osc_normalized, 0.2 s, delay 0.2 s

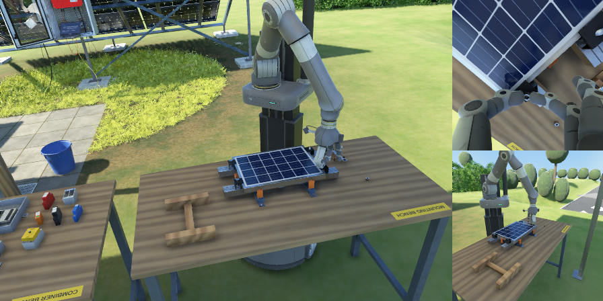R 292 402 88, 8 0 -100, -100 5 -8, 7, tips 0 -18 157, 30 95 176, 0 13 160, -30 95 176. Base. Camera 1420 777 869, -67 -53 -51, -58 81 -9

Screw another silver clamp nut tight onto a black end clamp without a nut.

[-0.001, 0.005, -0.006, 0.002, -0.001, -0.656, 1.00, 0.000, 0.000, 0.000, 0.000, 0.000, 0.000, 0.000, 0.000, 0.000, 0.000, 0.000, 0.000, 0.000, 0.000, 0.000]
